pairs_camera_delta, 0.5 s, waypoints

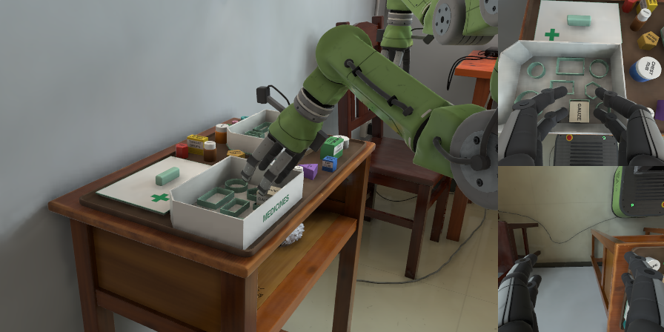R 374 -217 1298, -2 93 37, -49 31 -81, 126, tips 18 -74 147, 18 74 147, -18 74 147, -18 -74 147. L 27 18 864, -45 70 55, 49 -32 81, 41, tips 18 28 147, 18 -28 147, -18 -28 146, -18 28 146. Base. Camera 405, 2 -93 -37

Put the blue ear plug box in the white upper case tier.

R: position x=-1 y=+0 z=+0 rotation rx=+0.2 ry=+0.1 rz=-0.3 index index_x=+0 index_y=+0 index_z=+0 middle middle_x=+0 middle_y=+0 middle_z=+0 ring ring_x=+0 ring_y=+0 ring_z=+0 | L: position x=+56 y=-55 z=+64 rotation rx=-0.4 ry=+0.4 rz=+0.3 grip=-12 thumb thumb_x=+0 thumb_y=-4 thumb_z=+0 index index_x=+0 index_y=+5 index_z=+0 middle middle_x=+0 middle_y=+4 middle_z=+0 ring ring_x=+0 ring_y=-4 ring_z=+0 | base forward=+0 left=+0 turn_left=+0.0
